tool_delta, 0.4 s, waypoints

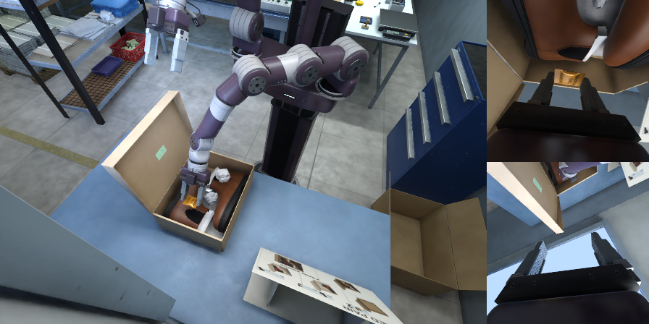R -194 348 566, -21 80 -57, 83 -16 -53, 86. L -162 790 407, -19 81 -56, 94 -1 -34, 51. Base. Camera 1727, 3 80 59, 100 -4 0

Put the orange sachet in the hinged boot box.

R500500500 L524498550500500500498
